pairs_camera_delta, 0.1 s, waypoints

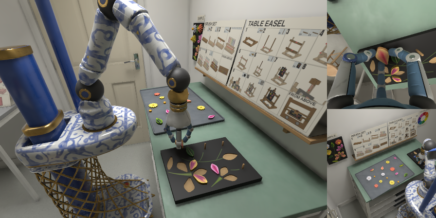R 60 127 607, 5 87 49, 83 23 -51, 32, tips 0 -23 146, 23 13 147, -19 10 146. Base. Camera 470, -6 -87 -49

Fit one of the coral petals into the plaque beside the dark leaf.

position x=+4 y=+35 z=-60 rotation rx=-1.2 ry=-12.0 rz=-6.8 grip=-14 thumb thumb_x=+0 thumb_y=+3 thumb_z=-1 index index_x=-4 index_y=-3 index_z=-1 middle middle_x=+1 middle_y=+1 middle_z=+0 | base forward=+0 left=+0 turn_left=+0.0
